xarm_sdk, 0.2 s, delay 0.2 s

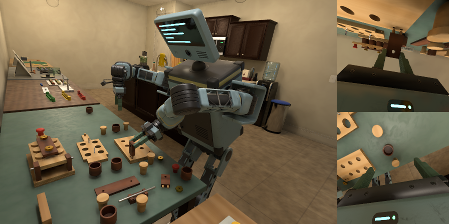R 352 -376 171, -1 0 -100, -28 -96 0, 110. L 433 -36 93, 88 -9 -47, 10 99 0, 35. Base. Camera 831 620 512, -64 -71 -31, -76 64 10
right.set_servo_cartesian([352.3, -376.0, 171.2, 179.9, 0.3, -16.0])
right.set_gripper_position(850)
left.set_servo_cartesian([432.7, -36.5, 93.3, -179.8, 61.9, 174.2])
left.set_gripper_position(268)
base.move(0.0, 0.0, 0.0)

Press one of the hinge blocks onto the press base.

right.set_servo_cartesian([352.2, -375.9, 171.1, 179.9, 0.3, -16.0])
left.set_servo_cartesian([433.9, -36.8, 89.9, -179.9, 61.8, 174.1])
left.set_gripper_position(4)
base.move(-0.1, 0.0, 0.0)
